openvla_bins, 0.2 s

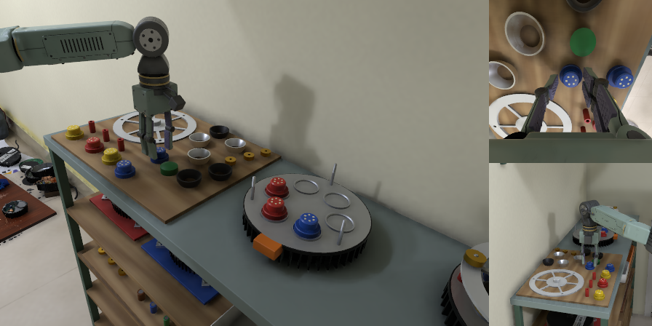R -202 -42 812, -7 86 50, -64 35 -68, 43. Base. Camera 433, 7 -86 -50

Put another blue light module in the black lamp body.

128 132 130 128 128 128 92 128 128 128
